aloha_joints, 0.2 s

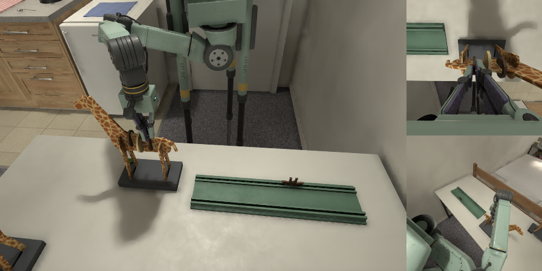R joints 97 106 -73 111 -69 99 33, 564 -264 211, 1 0 -100, -25 -97 -1, 5. Torso joints 616. Base. Camera 1120 -151 704, -72 6 -69, 13 99 -5
[1.693, 1.847, -1.267, 1.939, -1.196, 1.734, 0.573, 0.04, 0.616, 0.000, 0.000, 0.000]

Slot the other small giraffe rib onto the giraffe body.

[1.693, 1.848, -1.266, 1.940, -1.196, 1.734, 0.573, 0.17, 0.616, 0.000, 0.000, 0.000]
